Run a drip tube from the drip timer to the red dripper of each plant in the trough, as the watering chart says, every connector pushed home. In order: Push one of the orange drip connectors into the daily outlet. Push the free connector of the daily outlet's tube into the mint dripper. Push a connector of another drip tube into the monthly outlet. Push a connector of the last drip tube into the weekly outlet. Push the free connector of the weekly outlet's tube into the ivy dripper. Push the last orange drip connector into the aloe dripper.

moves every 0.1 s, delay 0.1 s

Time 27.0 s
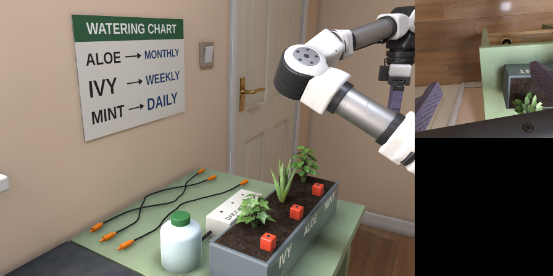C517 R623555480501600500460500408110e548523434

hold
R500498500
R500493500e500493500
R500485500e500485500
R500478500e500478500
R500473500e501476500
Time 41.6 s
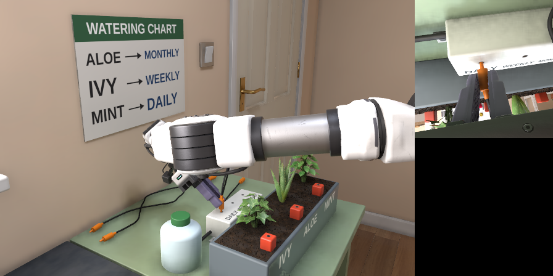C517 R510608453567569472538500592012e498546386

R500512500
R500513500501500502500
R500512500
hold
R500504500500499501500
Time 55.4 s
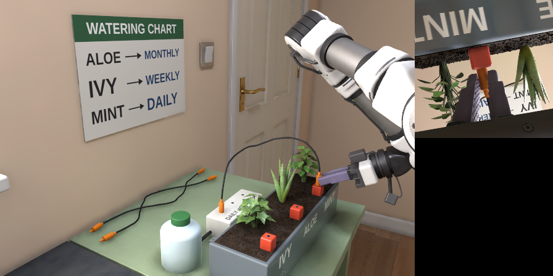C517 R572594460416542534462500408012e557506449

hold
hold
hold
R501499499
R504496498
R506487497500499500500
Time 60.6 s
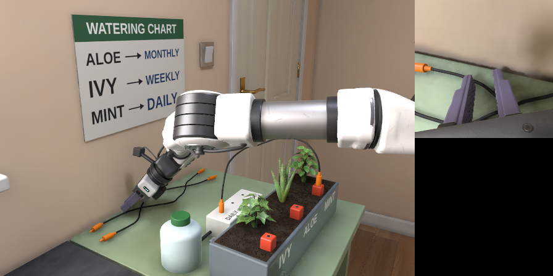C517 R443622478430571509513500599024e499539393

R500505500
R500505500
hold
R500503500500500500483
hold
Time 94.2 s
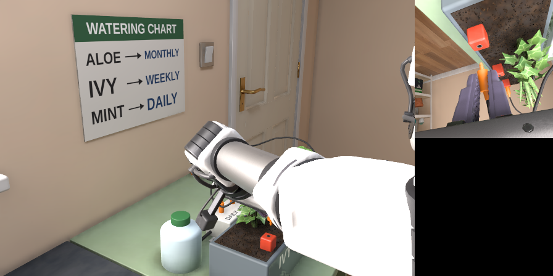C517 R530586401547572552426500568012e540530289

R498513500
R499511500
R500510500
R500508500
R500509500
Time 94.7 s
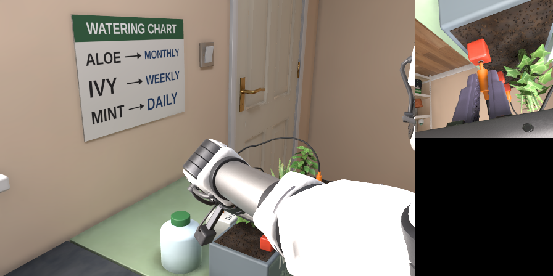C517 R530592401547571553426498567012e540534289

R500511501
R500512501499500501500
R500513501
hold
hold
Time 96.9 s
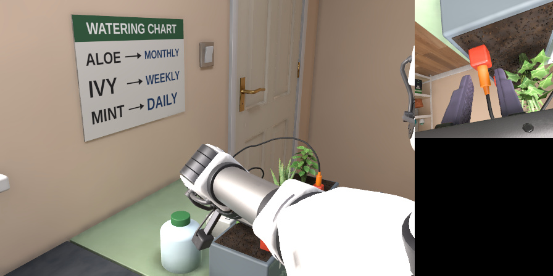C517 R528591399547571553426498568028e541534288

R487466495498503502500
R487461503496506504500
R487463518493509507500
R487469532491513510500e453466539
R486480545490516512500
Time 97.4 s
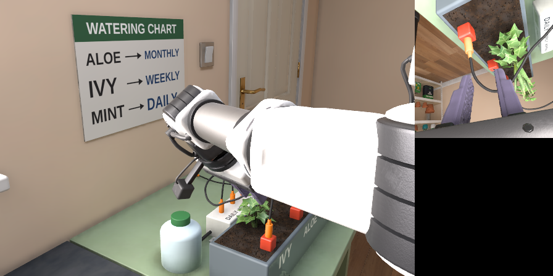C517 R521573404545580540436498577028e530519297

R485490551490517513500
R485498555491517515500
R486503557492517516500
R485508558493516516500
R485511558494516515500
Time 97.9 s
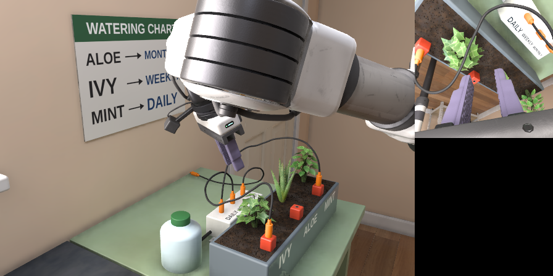C517 R514571432531594514462499593028e506505334

R485513557495516515500
R485515557496515516500
R484516558497515517500
R485518558498515516500e498505567
R485519558499515516500e502509563
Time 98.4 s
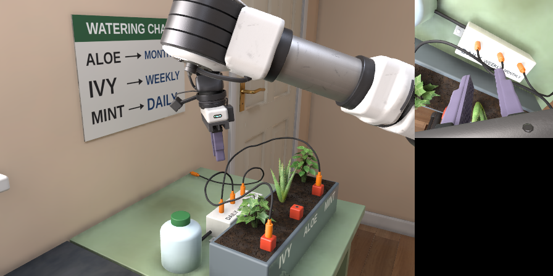C517 R506578462507600501490500599028e500503372

R484520558500515516500
R484521558501515517500
R485522558502515516500
R485523559503515516500
R485524559503515516500
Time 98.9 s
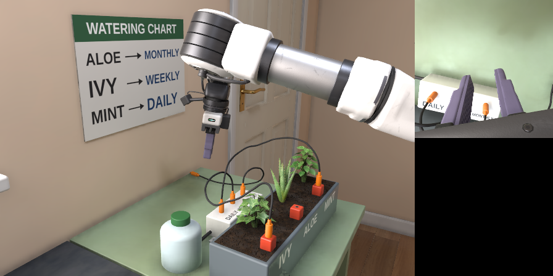C517 R499588492480598504517499599028e505509402

R485525558504516516500
R486526557505516516500
R486527557507516516500
R486528558508516516500
R486530557508517516500
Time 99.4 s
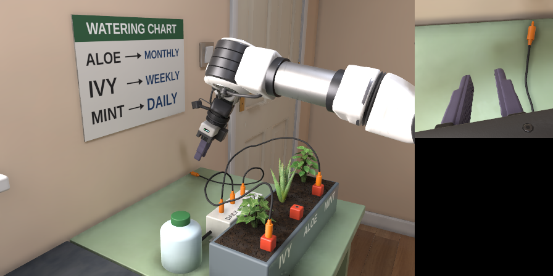C517 R493600523458588521543499590028e516522424

R487531554509517516500
R489530545509516515500
R492528536509514512500
R494521524507510509500
R496515513505507505500
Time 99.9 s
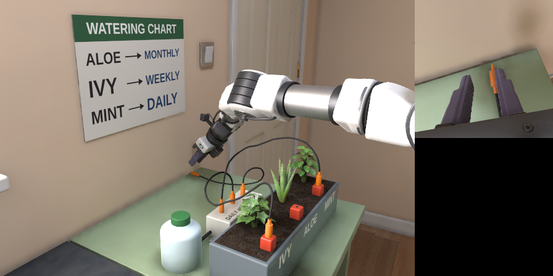C517 R489613545448573544564500576028e526537435

R497508504502503503500
R498504500501501501500
hold
hold
hold
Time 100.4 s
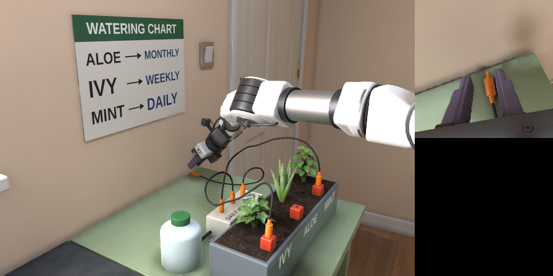C517 R488615546447571547567500575028e526538435

hold
R499501500
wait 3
R501506501
R503512501
R503516501
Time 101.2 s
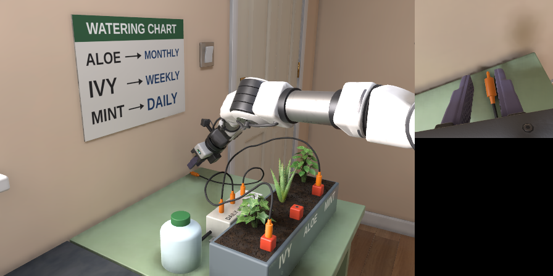C517 R488617546447571547567500574028e527540435

R501514500
R501511500
R501508500
R500506500
R500505500
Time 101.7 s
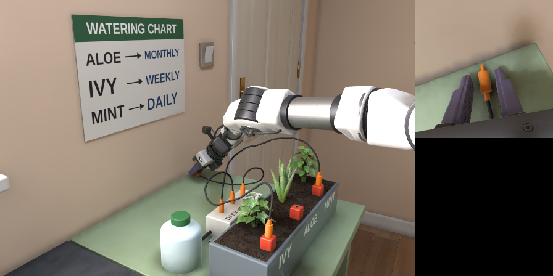C517 R489623546447571547567500575028e529544436

hold
hold
R500501500500500500472
hold
hold
hold
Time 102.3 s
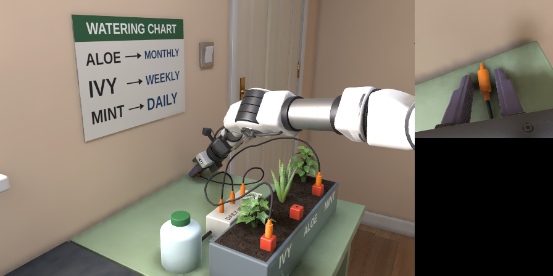C517 R489623546447571547567500575022e529544436

hold
hold
hold
hold
R501496499
R502489498499502499500
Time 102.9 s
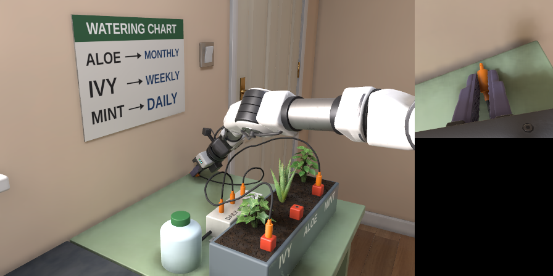C517 R489623546447571547567500574012e529544436

R505476493497505498500
R509466486495508496500
R515457477492513493500
R521453469489518491500e469452465
R525453462487521490500e472454462
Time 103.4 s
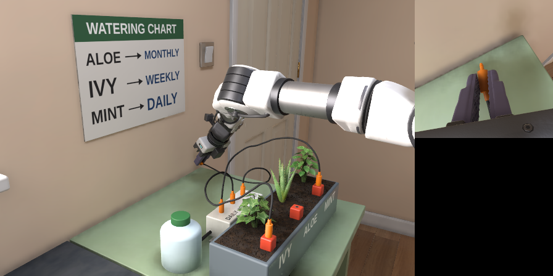C517 R495606537462579547579501561012e516526425

R528456458485523490500
R530459454484524491500
R531461452483524492500
R531464449482525494500
R531465447481525495500
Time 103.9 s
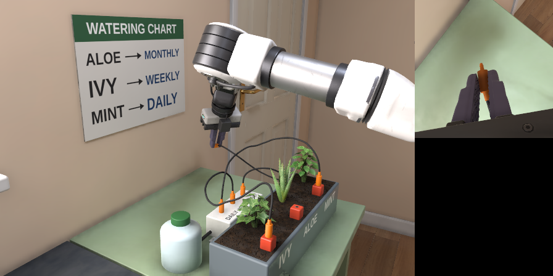C517 R510585514490594533597502525012e507510406

R530467446481525497500
R530469445480525498500e498483482
R530471443480526500500e497491485
R530473442479526502500e495499487
R528475441479526505500e498495490
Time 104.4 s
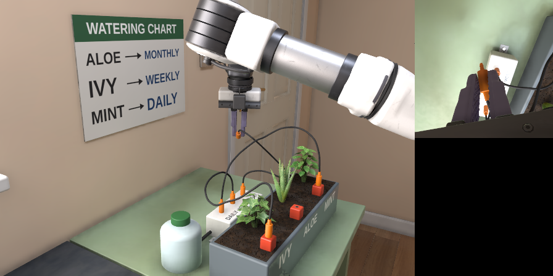C517 R524571489499600505599501484012e506502398

R528478440479527507500e504484493
R527481440480528509500
R527485440480528510500e506484497
R526492442481528512500e503494501
R524500444482528514500e505493506
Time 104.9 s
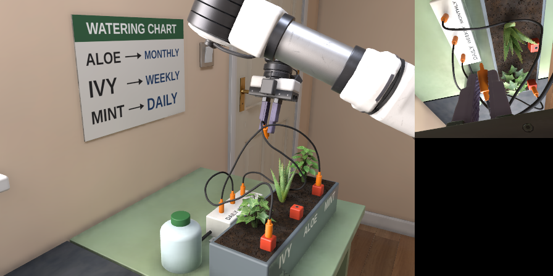C517 R540562456476594474577502436012e507495393

R522510448484528516500e510490513
R520520453486527517500
R517531463489525516500
R513538472492521513500
R509540482494515509500
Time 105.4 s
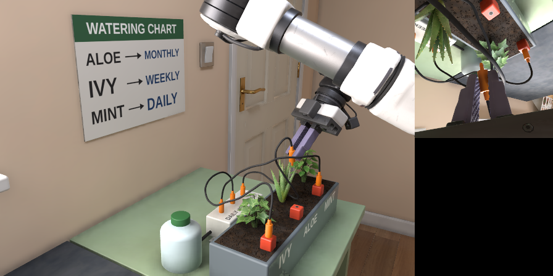C517 R549574434440576474540501408012e513494405

R505536489497510506500e513513531
R503527494498506504500e510509523
R502516497e506506513
R501508499500501500500
hold
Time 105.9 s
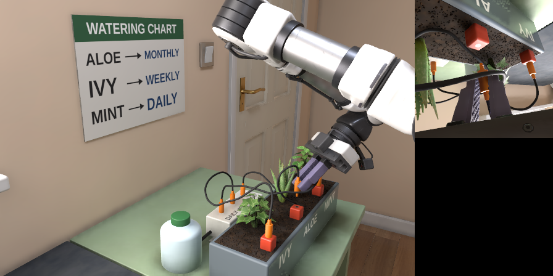C517 R551586431432570478530500405012e517499416

hold
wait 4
R501499500
hold
hold
hold
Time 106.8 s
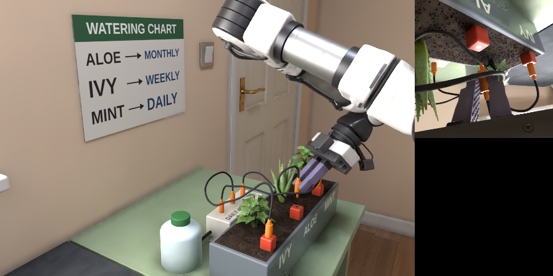C517 R551586431432570479530500405012e517498416

R500505501
R501509501499500501500
R501512500
R501511500
hold
R500502500
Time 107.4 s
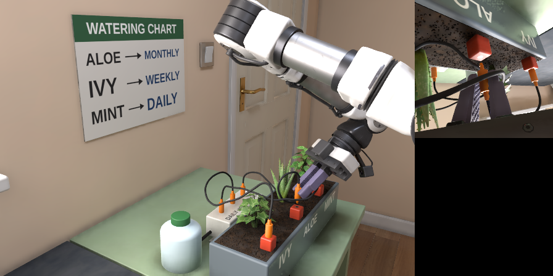C517 R551590431432570478530499405012e518502419

hold
hold
R500501500
R500502500
R500504500
R500506500
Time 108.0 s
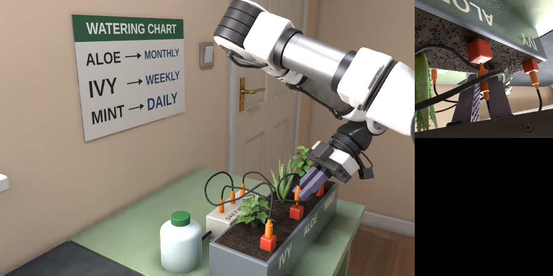C517 R551591431432570478530499405012e518503419

R500509500
R501511500
R500512500
R500512500501500498500
R500510500501500497500
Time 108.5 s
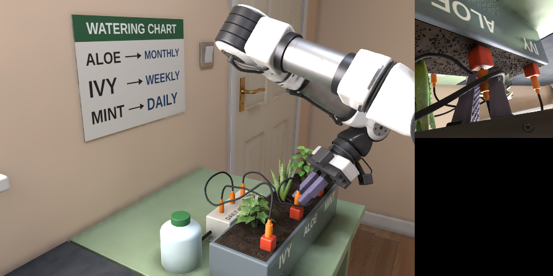C517 R551595431431569478530500405012e519506421

hold
R500505500500500498500
R501501500
R501500500
R501499500500500499500
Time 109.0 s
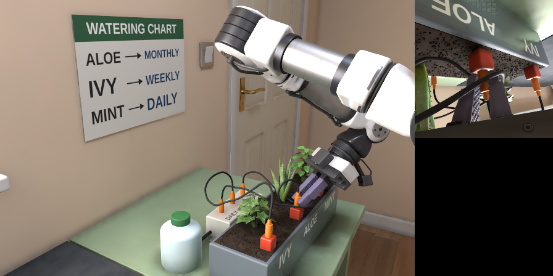C517 R551595431431569478530500405012e518505421

hold
hold
R500500500
hold
hold
hold
R500500500500500500516
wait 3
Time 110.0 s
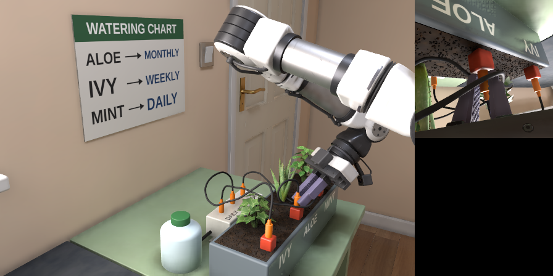C517 R551595431431569478530500405015e518505421

hold
hold
R501499500
R504496501
R506490502
R509484504500500500503
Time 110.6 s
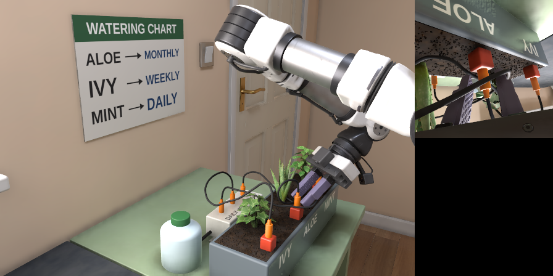C517 R552593431431569478530500405028e519504421

R509477505500500500514
R505469507
R499463508500500500532
R492459509
R488459509500500500525
